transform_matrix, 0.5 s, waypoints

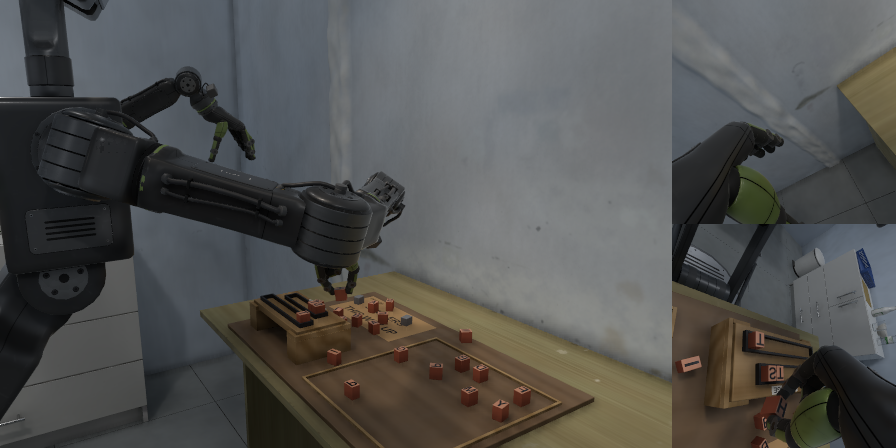R 478 -105 126, 29 22 -93, -78 62 -9, 9, tips 15 29 125, 15 61 126, 7 45 63, -10 43 56, -22 42 51. L 462 419 354, -1 0 -100, -100 -9 1, 96, tips 15 12 123, 21 -106 124, 4 -106 125, -13 -107 122, -28 -104 102. Base. Camera -33 -952 462, 50 84 -20, 86 -52 -1
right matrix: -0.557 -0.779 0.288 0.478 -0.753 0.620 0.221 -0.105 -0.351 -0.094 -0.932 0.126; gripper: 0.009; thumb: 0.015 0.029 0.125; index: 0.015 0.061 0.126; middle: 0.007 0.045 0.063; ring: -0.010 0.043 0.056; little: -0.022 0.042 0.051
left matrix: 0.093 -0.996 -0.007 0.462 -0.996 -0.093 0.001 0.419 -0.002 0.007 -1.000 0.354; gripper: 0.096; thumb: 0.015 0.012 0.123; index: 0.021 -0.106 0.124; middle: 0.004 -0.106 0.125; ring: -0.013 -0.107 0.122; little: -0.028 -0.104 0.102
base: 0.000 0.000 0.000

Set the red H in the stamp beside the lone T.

right matrix: -0.004 -0.989 0.145 0.397 -0.942 0.053 0.331 -0.094 -0.335 -0.135 -0.932 0.126; gripper: 0.000; thumb: 0.016 0.040 0.122; index: 0.017 0.052 0.123; ring: -0.011 0.043 0.056
left matrix: 0.093 -0.996 -0.008 0.462 -0.996 -0.093 0.001 0.420 -0.002 0.008 -1.000 0.354
